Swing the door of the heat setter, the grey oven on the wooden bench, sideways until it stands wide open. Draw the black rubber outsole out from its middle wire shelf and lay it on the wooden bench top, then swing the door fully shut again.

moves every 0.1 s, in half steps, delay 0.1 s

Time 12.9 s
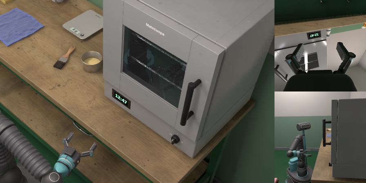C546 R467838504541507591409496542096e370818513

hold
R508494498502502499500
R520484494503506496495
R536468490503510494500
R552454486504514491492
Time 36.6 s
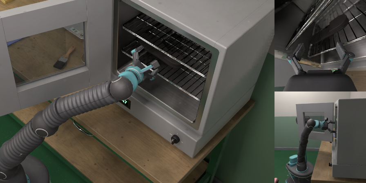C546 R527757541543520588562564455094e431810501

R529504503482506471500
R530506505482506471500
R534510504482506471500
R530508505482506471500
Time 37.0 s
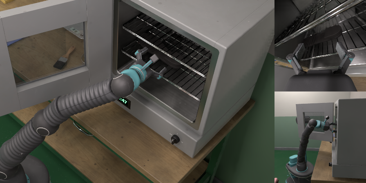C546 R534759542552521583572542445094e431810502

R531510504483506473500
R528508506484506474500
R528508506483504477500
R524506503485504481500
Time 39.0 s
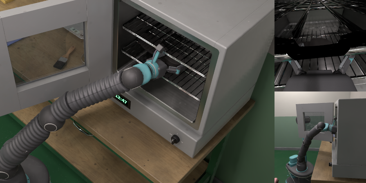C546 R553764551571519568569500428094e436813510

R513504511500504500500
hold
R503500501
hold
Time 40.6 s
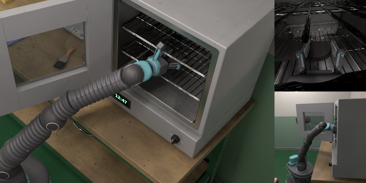C546 R555763553573517566567500426065e437814511

hold
R501506497
R495500491499500503504
R490494481
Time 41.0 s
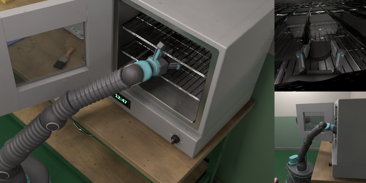C546 R555763553573517566567500426065e437814511

R486490474498498501500
R482490466498498501509
R477486465500498500507
R478486467500498500505
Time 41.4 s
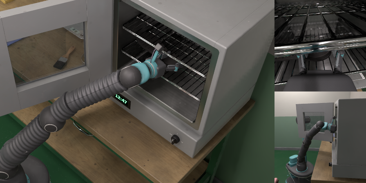C546 R551761547573518566567499426065e436813509

R485492476501498502500
R491496487
R496498497
hold
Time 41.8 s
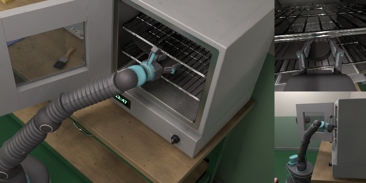C546 R548759542572518567568500427063e433811506

hold
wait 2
R492498486500498500500
R481498469
R472498452499496498500
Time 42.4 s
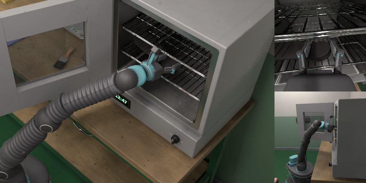C546 R548759542572518567569500427063e433811506

R464498442498494496500
R461500435496494497500
R455502433497492499500
R453506432497492499500
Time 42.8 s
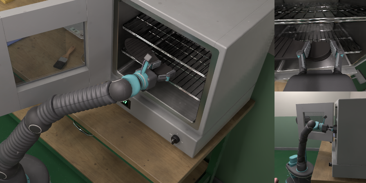C546 R541759530569518570571497430063e424806501

R450508432499490498500
R447508435499490498500
R452510440497492499500
R462506454497494499500
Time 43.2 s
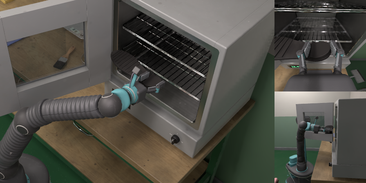C546 R530761515565517574576495435063e415802496

R474504468497496499500
R490504485
R495500496
hold
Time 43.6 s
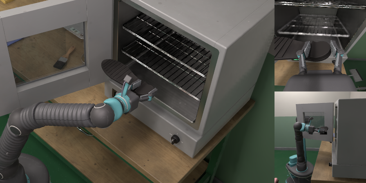C546 R524762507562518576578493438063e411801494

hold
R500504500
R500514500e502514499
R500526500e504532498
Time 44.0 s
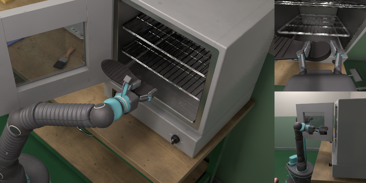C546 R524762507562518576578493438063e411801494

R500540500e502542499
R500548500e496542502
R500552500e495540503
R500550500e496540502
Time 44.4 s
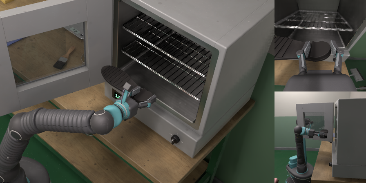C546 R524772507563518576578493438063e411809495

R498542501e500542500
R500540500e502544499
R500542500e502542499
R500542500e502542499
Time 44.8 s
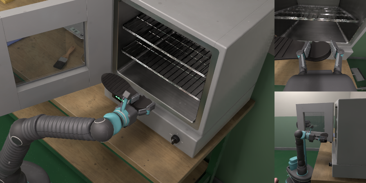C546 R524782507563518576578493438063e410817495

R498540501e502542499
R500540500e502544499
R500540500e504544498
R500532500e507546496
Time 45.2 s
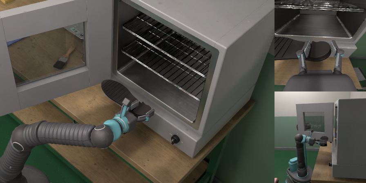C546 R524791507563518576578493438063e410827495

R500520500e509536495
hold
hold
hold
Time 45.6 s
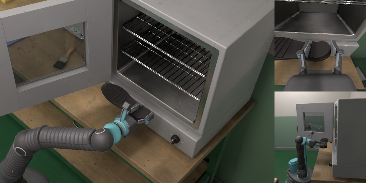C546 R524794508562518576578493438063e412834494

hold
hold
R498514501
R497530499
R497550499499500498500
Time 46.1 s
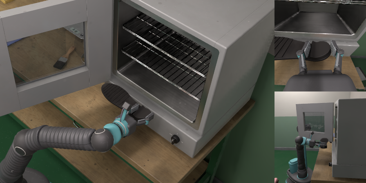C546 R524795508563518576578493438063e411833495

R499566498498502496500
R497576499498504496500
R496582497496504497500
R496584497
